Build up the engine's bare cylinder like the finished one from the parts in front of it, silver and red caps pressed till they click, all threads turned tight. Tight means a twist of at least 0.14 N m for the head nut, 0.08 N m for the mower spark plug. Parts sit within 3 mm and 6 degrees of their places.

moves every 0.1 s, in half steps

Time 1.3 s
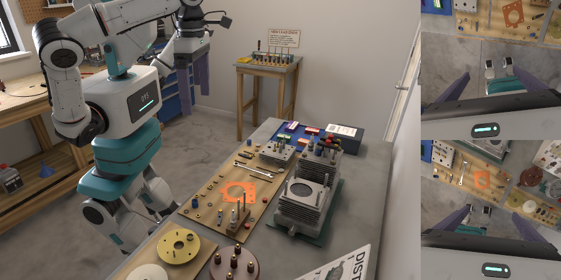C530 R487574425500600500469500405128e419527400 L477589492500600500469500405128e479535566

hold
R498500487
R496500464e500516470
R496500452e502524458
R496502452e502526458
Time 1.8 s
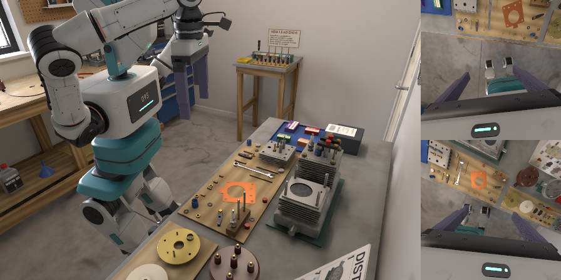C530 R486574417500600500469500405128e419530394 L477589491500600500469500405128e479535566

R497500467e501518473
R499500485
hold
R500500500
hold
R500494500 L500496500
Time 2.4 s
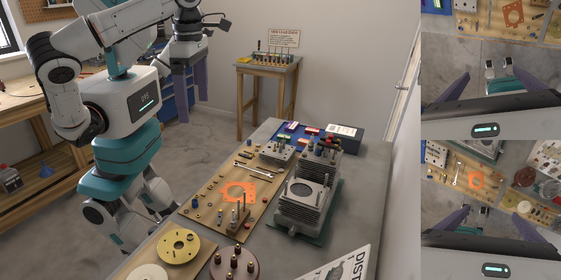C530 R486574414500600500469500405128e419533391 L477589492500600500469500405128e479535566

R500482500e500482500 L500482500e500482500
R499466502e501464498 L500466500e500464500
R499454502e500456500 L500454500e500456500
R500448500e502456505 L500448500e499456497
R500454500e501458503 L500454500e498458499
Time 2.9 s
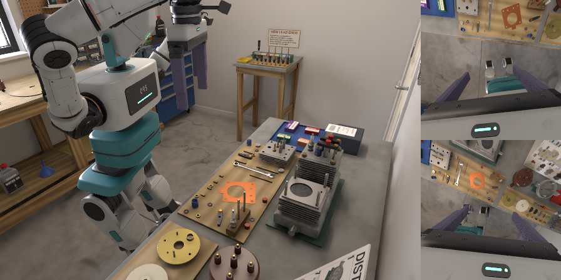C530 R486564414500600500469500405128e419524391 L477579492500600500469500405128e479526565

R500460500e500460500 L500458500e500460500
R500462500e500460500 L500460500e500460500
R500462500e500460500 L500462500e500460500
R500470500e499462496 L500470500e502462501
R500484500e498474495 L500484500e503474503
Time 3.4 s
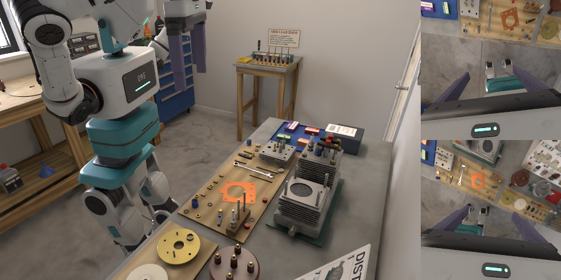C530 R486554414500600500469500405128e419513391 L477568492500600500469500405128e479515565

hold
hold
hold
R500498500
hold
L500500500 B500500495
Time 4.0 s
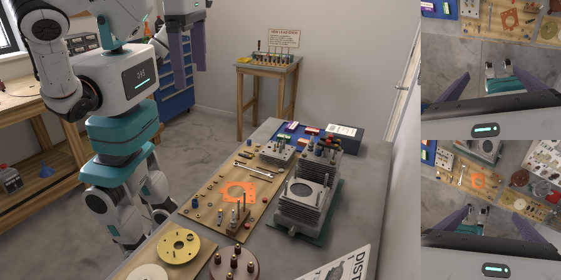C530 R486553414500600500469500405128e419512391 L477568492500600500469500405128e479514566

B500500486
B500500474
R499500497 L499500497 B500500462
B500500452
R499500497 B500500443
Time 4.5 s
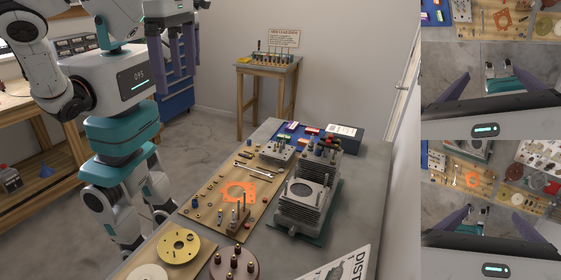C530 R476553405500600500459500409128e407512389 L477568483500600500459500409128e487514556

B500500435
R498500499 B500500429
B500500426
B500500424
B500500424
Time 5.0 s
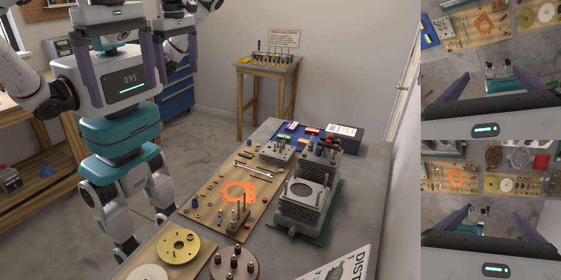C530 R449554388500600500436500423128e379512391 L471568463500600500436500423128e500514531

B500500425
B500500429
B500500435
L500500500 B500500442
B500500451
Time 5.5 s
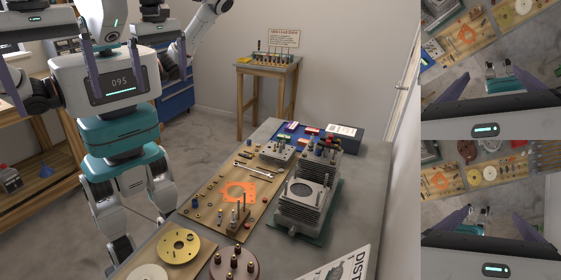C530 R422554379500600500419500441128e353512401 L461568447500600500419500441128e507514504

B500500461
R502500501 B500500471
L502500501 B500500483
R504500501 B502500495
B513500506
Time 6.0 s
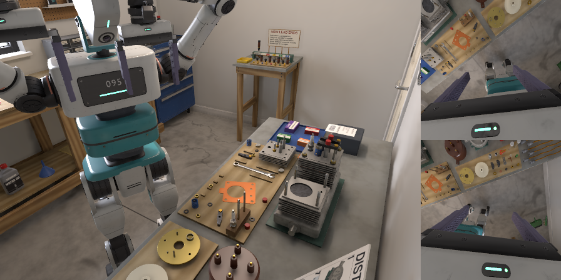C530 R409553378500600500413500451128e345512405 L456568440500600500413500451128e507514493

R503500499 B528500515
B539501521
B540501521
L502500501 B531500516
B515500507
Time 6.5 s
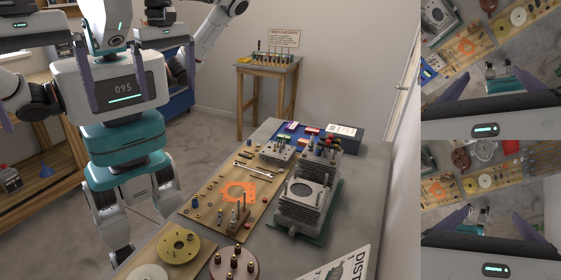C530 R427554362500600500416500445128e360512387 L469568428500600500417500445128e516514485

hold
hold
hold
hold
hold
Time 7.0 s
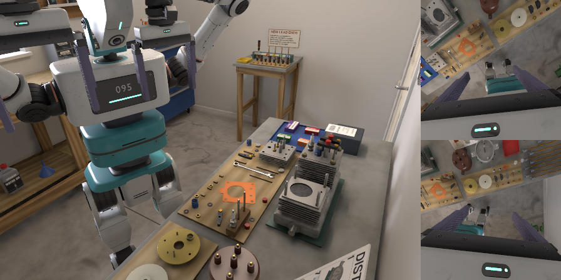C530 R427554363500600500417500445128e360512386 L469568429500600500417500445128e517514485

hold
hold
hold
hold
L507502498
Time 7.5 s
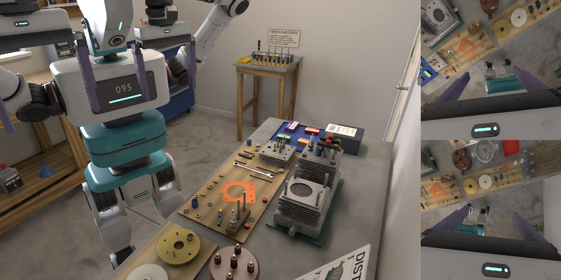C530 R427554363500600500417500445128e360512386 L469568428500600500417500445128e517514485

L525506494497496501500
L553512487497492503500e539534510
L583522483494488504500e557554512
L608534484494484504500e567568522
L626548492497480503500e567578533
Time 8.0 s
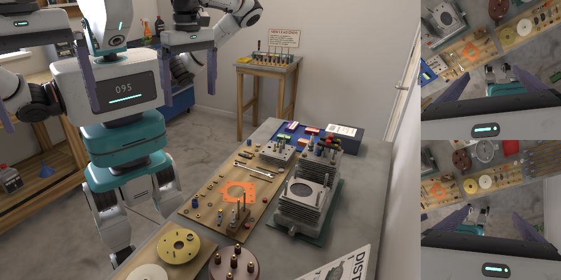C530 R427553363500600500417500445128e360512386 L486573425497600496422495438128e528525488

L637562503497476501500e562586541
L639574516501472498500e553586549
L630578530503472497500e541582551
L613576541506474496500e530572551
L591564543506478494500e518554545
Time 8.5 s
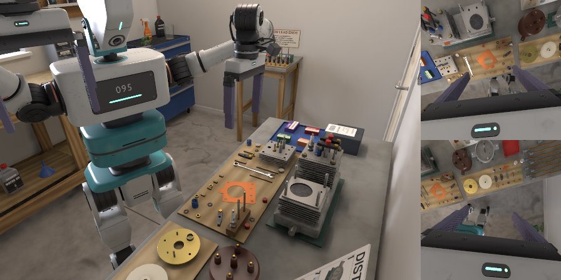C530 R427553363500600500417500445128e360512386 L522592430497600497439496421128e542548502

L564546536506484494500e509538533
L535526521503490497500e505522517
L512508507
hold
hold
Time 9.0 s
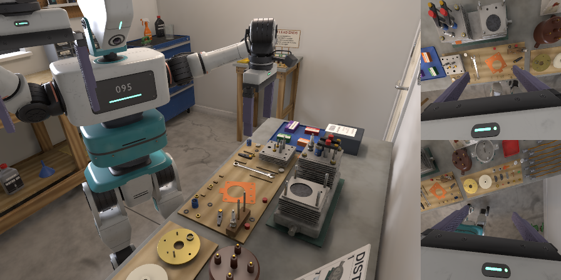C530 R427553363500600500417500445128e360512386 L531599436499600500446499416128e543553507

hold
hold
L496490501500498500491
L492486499500496500500
L481520500501490498500
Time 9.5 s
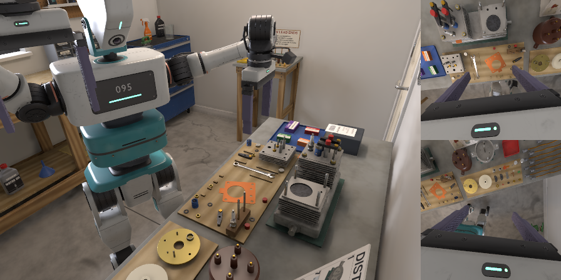C530 R427553363500600500417500445128e360512386 L529597435500600499448500414119e543552506

L472564501503484499500
L468602499502480501500
L467624499499476502500
L468632501499472502500e506536502
L470632500500472500500e506532496
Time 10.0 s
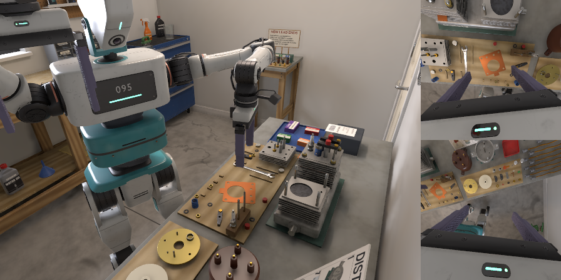C530 R427553363500600500417500445128e360512386 L521628436500600501469501405119e545561506

L477630500498474499500e505536491
L483622500498476499500
L491594501500484500500
L496562501500490500500
L500530500
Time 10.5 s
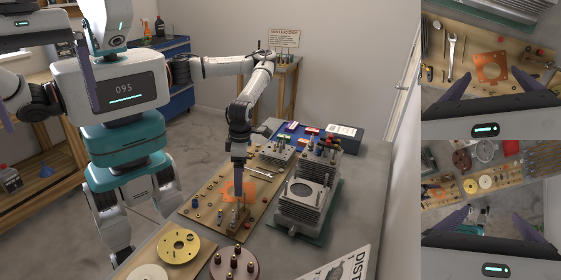C530 R427553363500600500417500445128e360512386 L517654436500600501485501401119e546569503

L500510500
hold
hold
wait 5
L501512498
L501526498
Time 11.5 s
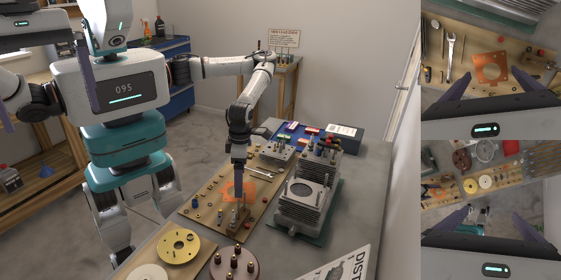C530 R427553363500600500417500445128e360512386 L517655435500600501485501401119e546570502

L501536498
L501536498
L500530500
L500520500
hold
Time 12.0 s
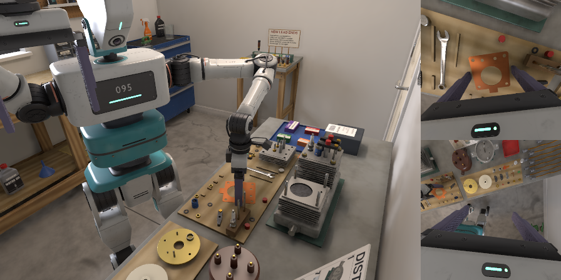C530 R427553363500600500417500445128e360512386 L518663435500600501485501401119e546573501

hold
L499504502
L499504502502500501497
hold
hold
L499504502500500500497
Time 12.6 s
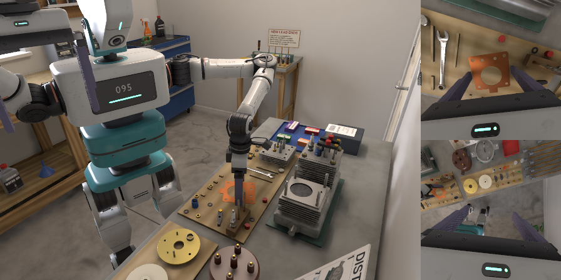C530 R427553363500600500417500445128e360512386 L518663435500600500485500401116e546573501

hold
L499504502502500501497
hold
L499504502501500498497
hold
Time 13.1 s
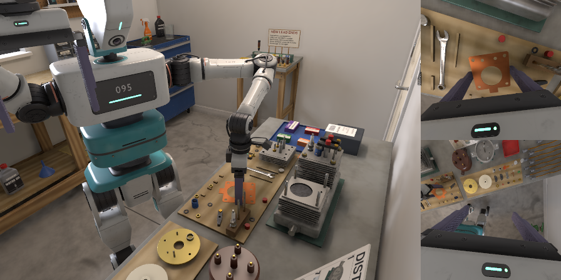C530 R427553363500600500417500445128e360512386 L518663435501600500485500401109e546573501

L499504502502500501500
hold
hold
L501484503502502501500
L502460501500504500500e498480506
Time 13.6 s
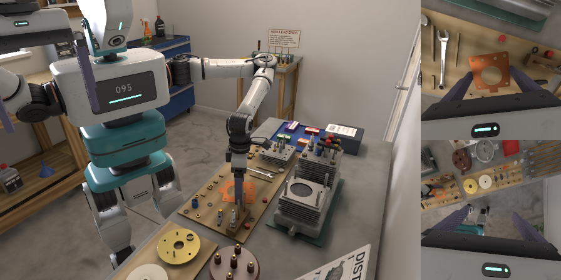C530 R427554363500600500417500445128e360512386 L517662435500600500484500401109e546573501

L506430494500508500500e499470508
L513412492500512500500e497468508
L525404484500514500500e498468506
L536404477500516500500e497470497
L548410468502516501500e498470489
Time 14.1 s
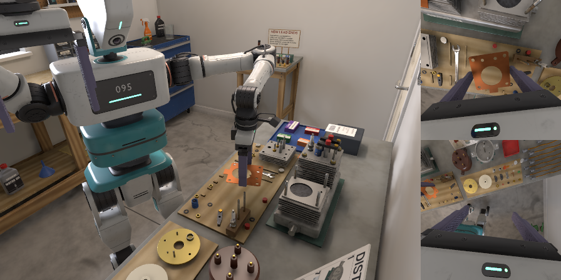C530 R427553363500600500417500445128e360512386 L523639432500600500473500404109e545565503

L557420461502516501500e497472473
L566430453500516500500e496472469
L573440450499516497500e496478464
L578452447501516498500
L584464445501516498500
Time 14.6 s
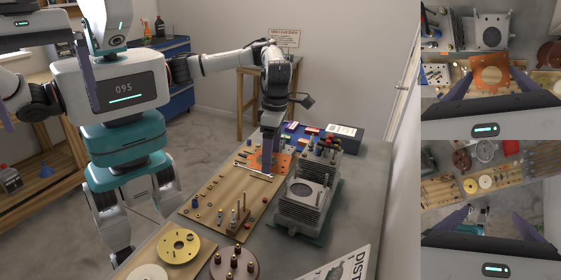C530 R427553363500600500417500445128e360512386 L541621419499600501458500409109e544558494

L586478444498516499500
L584490445498514499500
L570508453499512497500
L551522465499510496500
L530530481
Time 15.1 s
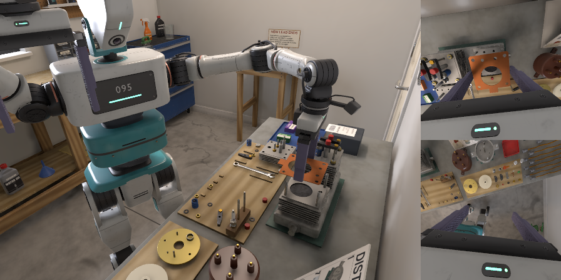C530 R427554363500600500417500445128e360512386 L561619406499600500447500415109e541559478

L513532492499502497500
L505520498
hold
L500500500
hold
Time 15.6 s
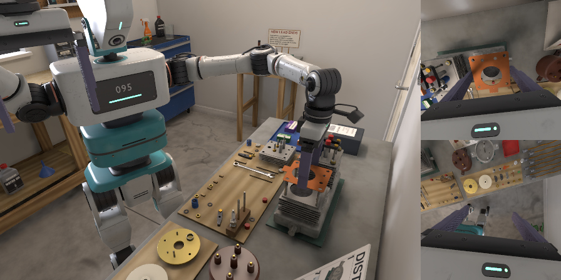C530 R427553363500600500417500445128e360512386 L562624405500600500446500416109e541561477

hold
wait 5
L500502500
L500506500500502500500
L499506502
L499506502
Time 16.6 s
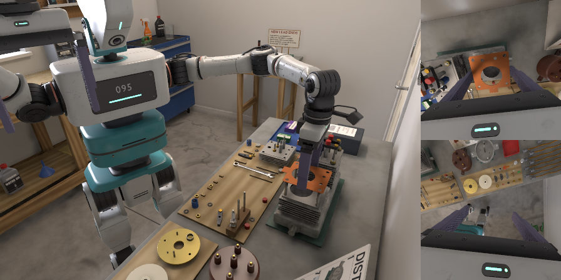C530 R427553363500600500417500445128e360512386 L562625405500600500446500416109e541561477

L500508500
L500510500
L498510499
L500510500
L500510500
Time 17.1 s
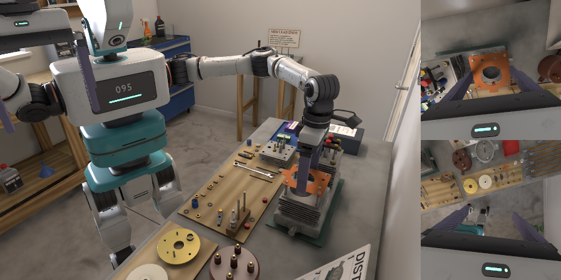C530 R427553363500600500417500445128e360512386 L562627405500600500446500416109e541562477

L500510500
L500510500
L500510500
L500510500
L500510500
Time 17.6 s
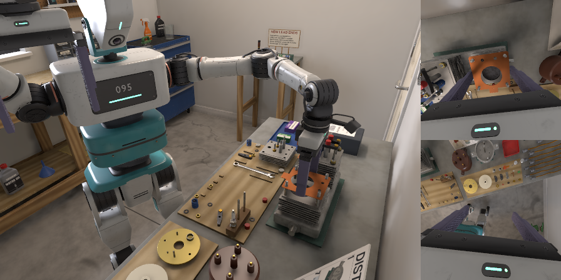C530 R427553363500600500417500445128e360512386 L562630405500600500446500416109e541563477

L500510500
L500510500
L500510500
L500510500
L500508500
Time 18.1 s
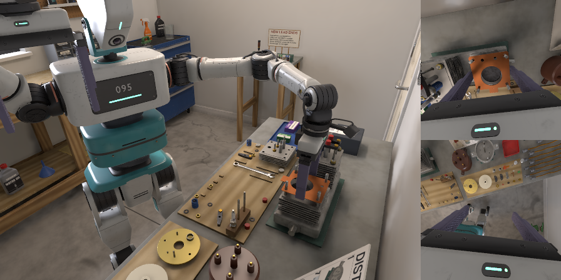C530 R427553363500600500417500445128e360512386 L562633405500600500446500416109e542565477

L500508500
L500510500
L500512500
L500510500
L500510500
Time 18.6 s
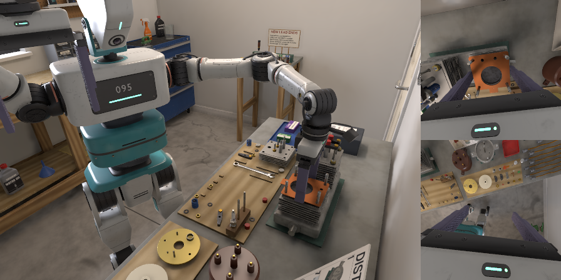C530 R427553363500600500417500445128e360512386 L562636405500600500446500416109e542566477

L500510500
L500510500
L500508500
L500506500e499494496
L499504502
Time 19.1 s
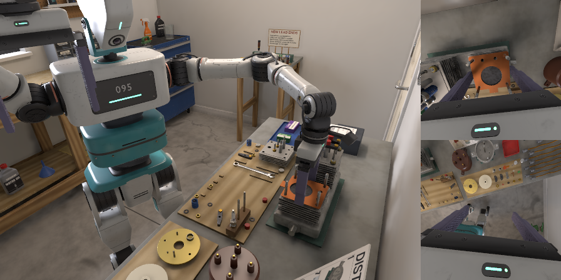C530 R427553363500600500417500445128e360512386 L562638405500600500446500416109e542566477

hold
hold
L500504500502500501510
hold
hold
